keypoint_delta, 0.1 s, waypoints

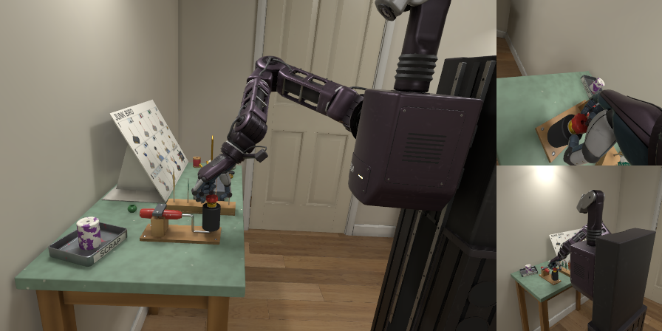R -65 305 648, 1 100 1, -90 1 -43, 22, tips 13 16 90, 13 64 91, 5 36 62, -8 34 55, -18 33 49. Base. Camera 400, 2 30 95, 100 -7 0

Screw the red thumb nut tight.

R499500499487499520510499480t500500500i500501500m500500499r500500499l500500500 B500500500
